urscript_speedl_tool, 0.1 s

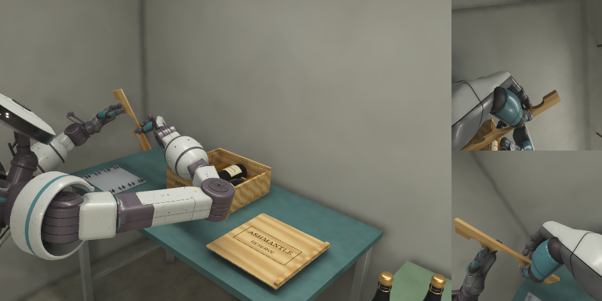R -357 671 1846, -82 37 43, 40 -16 90, 24, tips 21 35 153, 30 80 154, 6 81 154. L -442 592 1869, 82 -38 -42, -38 18 -91, 3, tips 21 -46 153, 29 -69 154, 6 -69 154. Base. Camera 930, 2 38 92, 100 -4 0

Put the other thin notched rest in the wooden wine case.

speedl(in_tool([-0.002, 0.000, 0.006, 0.00, 0.00, 0.00]), a=5) # right
rq_move(203) # right
set_thumb([0.000, 0.000, 0.000]) # right
set_index([0.000, 0.000, 0.000]) # right
set_middle([0.000, 0.000, 0.000]) # right
speedl(in_tool([0.000, 0.000, 0.000, 0.00, 0.00, 0.00]), a=5) # left
rq_move(255) # left
set_thumb([0.000, 0.000, 0.000]) # left
set_index([0.000, 0.000, 0.000]) # left
set_middle([0.000, 0.000, 0.000]) # left
set_base([0.000, 0.000, 0.00])
